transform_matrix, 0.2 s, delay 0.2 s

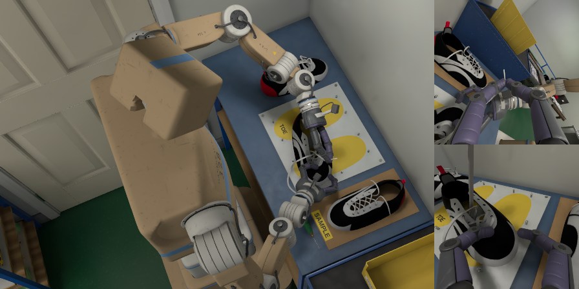R 419 -51 45, 72 52 -47, 53 -84 -12, 37, tips 0 -29 131, 0 25 130. L 408 -73 210, -8 -95 -30, -60 -20 78, 0, tips 0 4 146, 0 -6 148. Base. Camera 51 -580 1660, 5 43 -90, 92 -37 -12
right matrix: 0.454 0.529 0.717 0.419 0.162 -0.840 0.518 -0.051 0.876 -0.119 -0.467 0.045; gripper: 0.037; thumb: 0.000 -0.029 0.131; index: 0.000 0.025 0.130
left matrix: 0.797 -0.599 -0.076 0.408 -0.239 -0.198 -0.951 -0.073 0.554 0.776 -0.301 0.210; gripper: 0.000; thumb: 0.000 0.004 0.146; index: 0.000 -0.006 0.148
base: 0.000 0.000 0.000

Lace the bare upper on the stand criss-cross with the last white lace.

right matrix: 0.451 0.528 0.720 0.419 0.165 -0.842 0.514 -0.051 0.877 -0.113 -0.467 0.043; gripper: 0.036; thumb: 0.000 -0.027 0.131; index: 0.000 0.026 0.131
left matrix: 0.798 -0.598 -0.074 0.408 -0.238 -0.201 -0.950 -0.068 0.553 0.776 -0.303 0.203; thumb: 0.000 -0.014 0.135; index: 0.000 0.026 0.128
